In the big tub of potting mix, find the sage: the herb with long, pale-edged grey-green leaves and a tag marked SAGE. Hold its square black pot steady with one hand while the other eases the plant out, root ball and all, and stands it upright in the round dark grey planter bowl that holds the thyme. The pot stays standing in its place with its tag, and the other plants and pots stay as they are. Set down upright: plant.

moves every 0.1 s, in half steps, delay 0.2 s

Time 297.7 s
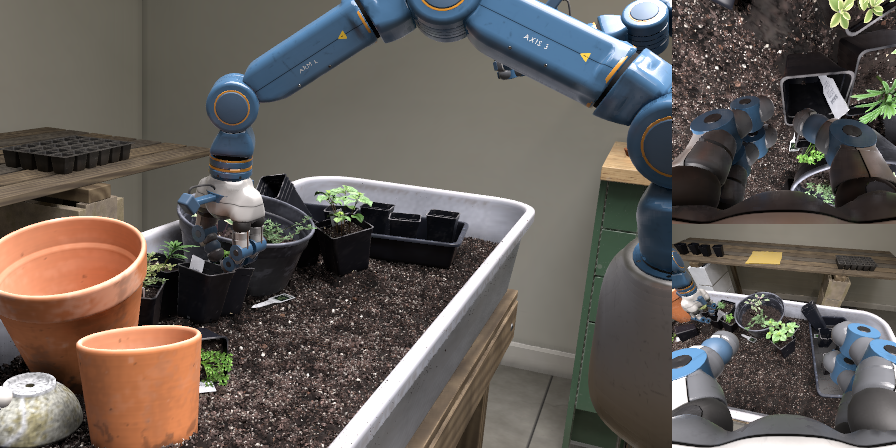C514 R571513587407531521523504597077t500449616i515549617m485549617e691462575 L464584525496599510417491554015t500520615i515483617m485483617e533491515

L498518496
L497514499
L497514499
L499514498
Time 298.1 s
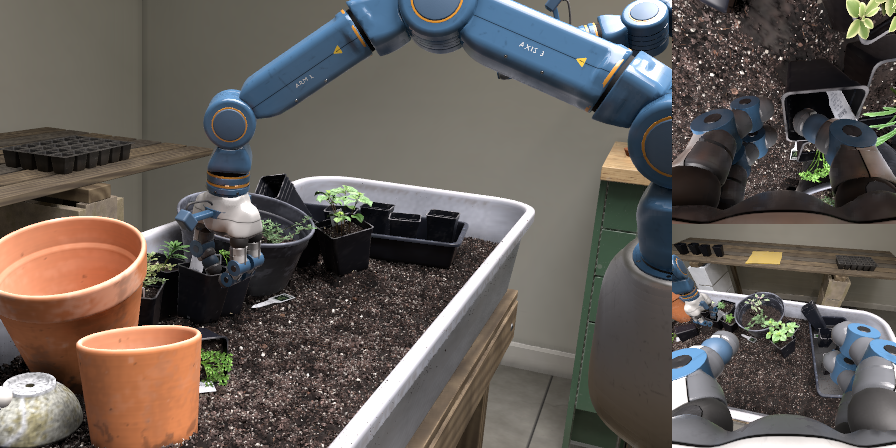C514 R571513587407531521523504597077t500449616i515549617m485549617e691462575 L464589524497599510416491554015t500520615i515483617m485483617e532495515

L500508500
hold
hold
hold
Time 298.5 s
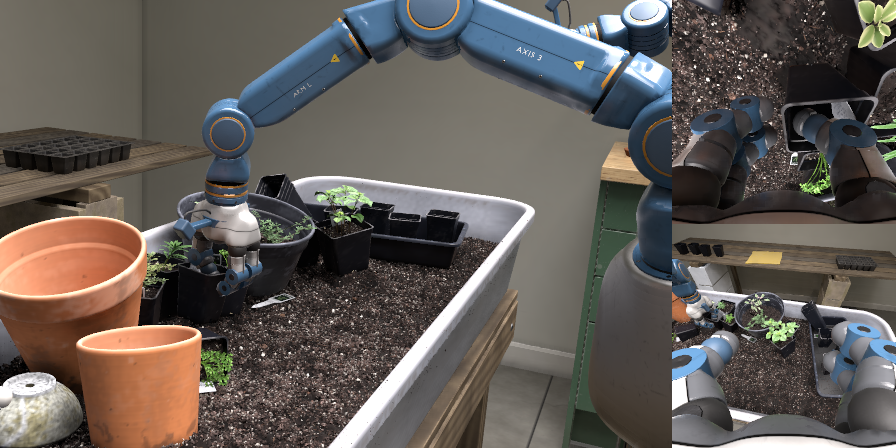C514 R571513587407531521523504597077t500449616i515549617m485549617e691462575 L463592524496599510417491554015t500520615i515483617m485483617e531497515

hold
Lt500496500i500505500m500504500
hold
Li500506502m500505501
Lt500496500i500507502m500506503
Lt500496501i500507501m500506502
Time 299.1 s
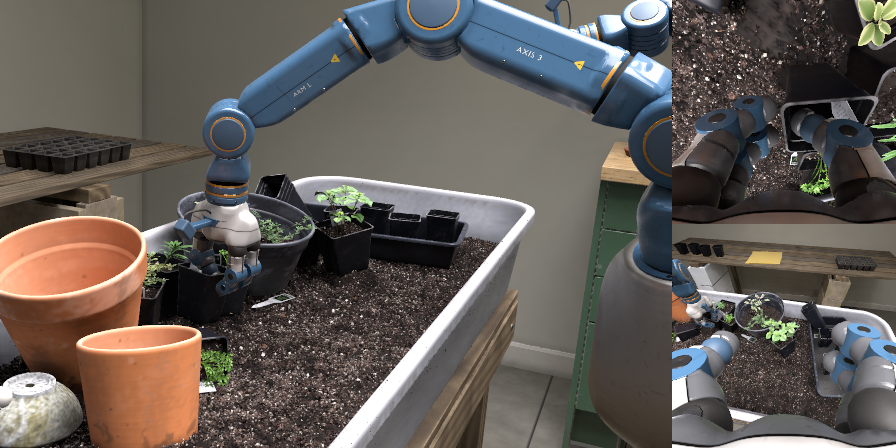C514 R571513587407531521523504597077t500449616i515549617m485549617e691462575 L463592524496599510417491554009t500517615i515486618m485485617e531497515

Lt500496500i500507499m500507499
Lt500495500m500507498
Lt500495500
Lt500498498i500501499m500501499
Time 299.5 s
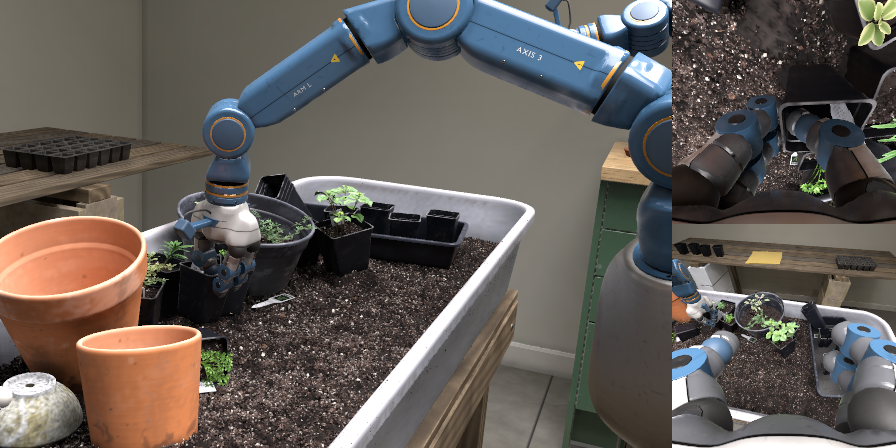C514 R571513587407531521523504597077t500449616i515549617m485549617e691462575 L463592524496599510417491554000t500513616i515491620m485490620e531497515

Lt500497497i500503498m500503498
hold
Li500501499
Li500499500
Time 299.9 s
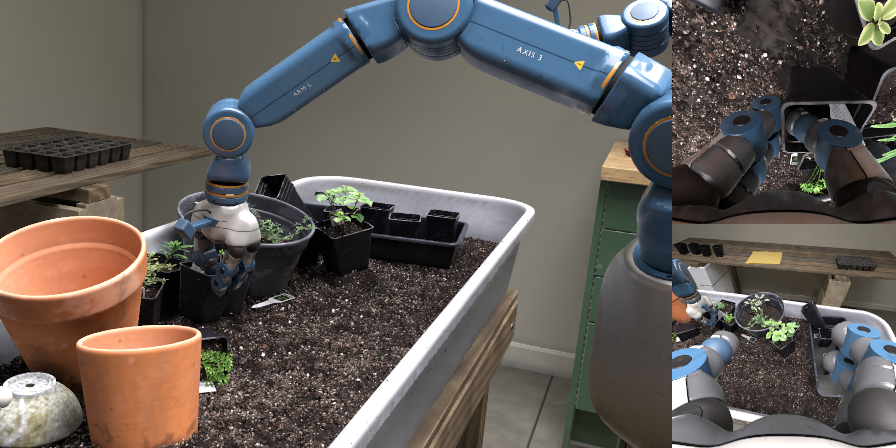C514 R571513587407531521523504597077t500449616i515549617m485549617e691462575 L463592524496599510417491554000t500513616i515493619m485491620e531497515

hold
hold
hold
hold
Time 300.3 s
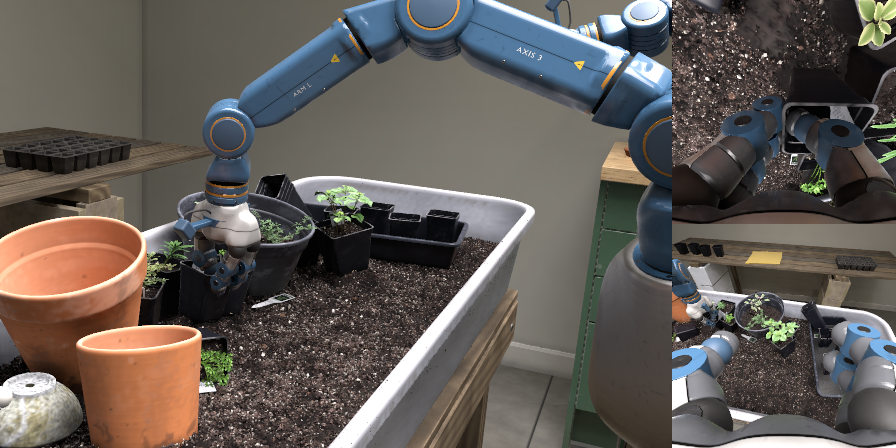C514 R571513587407531521523504597077t500449616i515549617m485549617e691462575 L463592524496599510417491554000t500513616i515493619m485491620e531497515

hold
hold
hold
hold
hold
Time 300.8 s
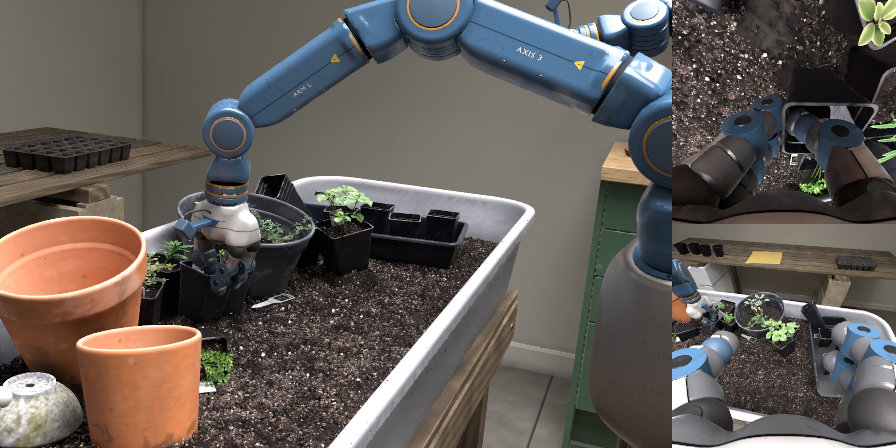C514 R571513587407531521523504597077t500449616i515549617m485549617e691462575 L463592524496599510417491554000t500513616i515493619m485491620e531497515

L502498499500498500500
L502496499500496500500
L502496499500492500500
L504496498502488499500
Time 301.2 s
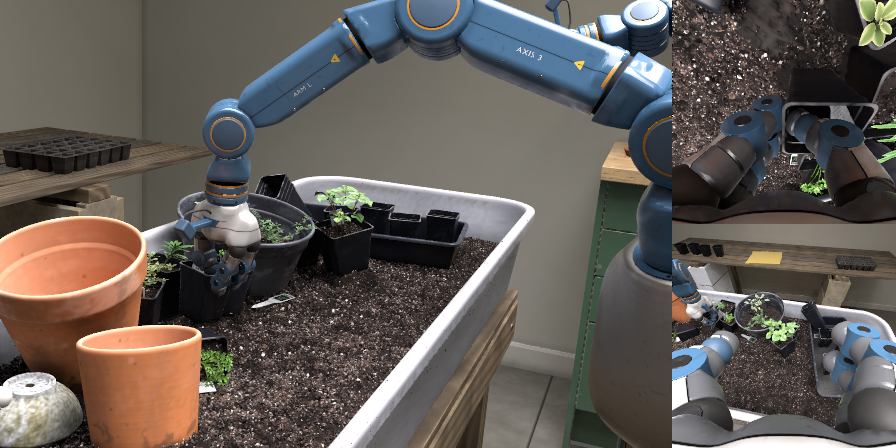C514 R571513587407531521523504597077t500449616i515549617m485549617e691462575 L463592524496599510416491554000t500513616i515493619m485491620e531497515

L505498497502486499500
L504498495501482502500
L505498497501480502500
L505498497502478499500
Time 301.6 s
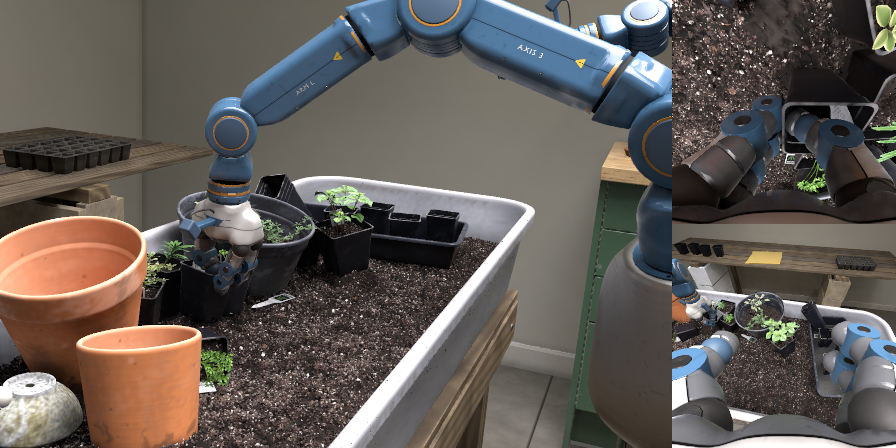C514 R571513587407531521523504597077t500449616i515549617m485549617e691462575 L464591524496599511412492547000t500513616i515493619m485491620e532496515

L506500499504478498500
L504500500502478499500
L504500503502478499500
L504500503502478499500
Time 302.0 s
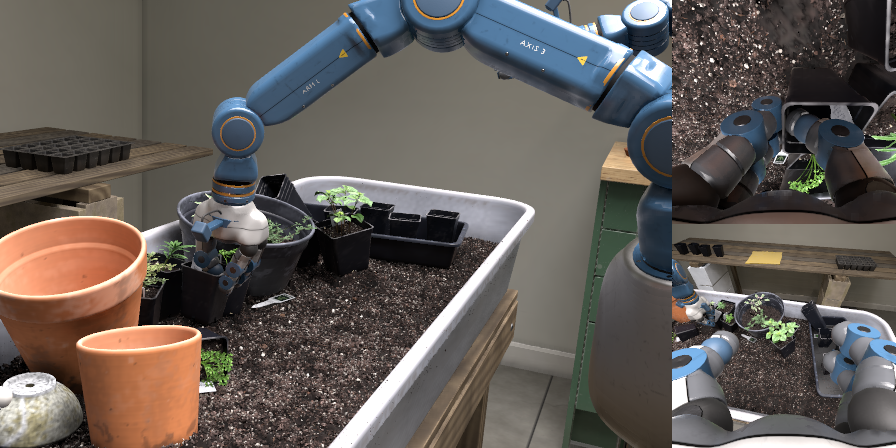C514 R571513587407531521523504597077t500449616i515549617m485549617e691462575 L465591524494599511406491532000t500513616i515493619m485491620e533494516

L504500503502478499500
L502500504502480499500
L500500504502484499500
L501502502500488500500
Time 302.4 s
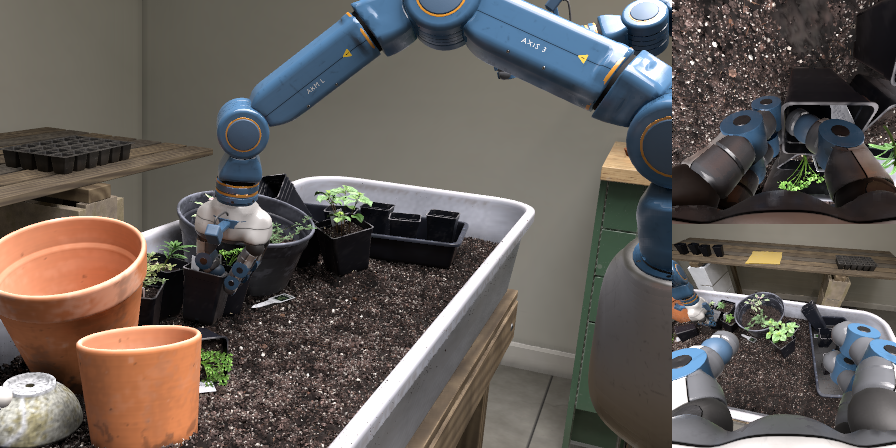C514 R571513587407531521523504597077t500449616i515549617m485549617e691462575 L466591524493599512401491515000t500513616i515493619m485491620e534493517

L500502500500492500500
L500502500
L500502500
hold
